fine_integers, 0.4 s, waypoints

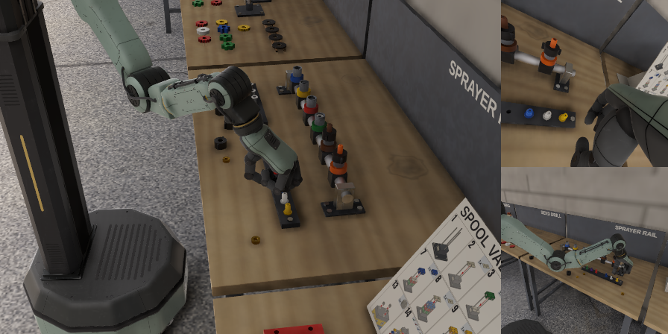R 564 -492 909, -17 7 -98, 92 -35 -19, 14, tips 22 32 129, 23 80 130, 8 52 89, -13 49 80. Base. Camera 502 -1509 1685, 2 82 -58, 100 -3 -1
56446,-49248,90894,-24587,-16839,1525,1443,2184,3246,12881,2328,7974,13011,818,5224,8925,-1335,4852,7974,0,0,0

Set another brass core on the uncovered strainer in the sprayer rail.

53449,-55028,84628,-25153,-16126,1407,1443,2189,3180,12887,2329,7917,13004,819,5256,8887,-1334,4852,7985,-4,0,1
